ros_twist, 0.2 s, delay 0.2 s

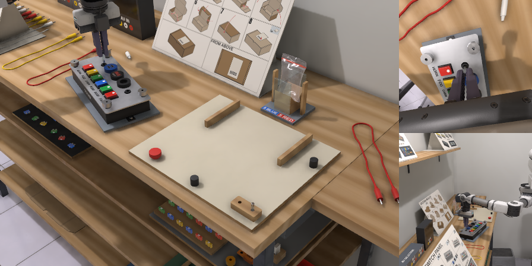R 710 209 92, -1 1 -100, 94 -33 -1, 5. Base. Camera -36 -823 736, 59 54 -60, 66 -75 -4

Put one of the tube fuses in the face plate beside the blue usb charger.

twist: {linear: {x: 0.000, y: 0.000, z: 0.000}, angular: {x: 0.00, y: 0.00, z: 0.00}}
gripper: {position: 0.006}
cmd_vel: {linear: {x: 0.000, y: 0.000}, angular: {z: 0.00}}
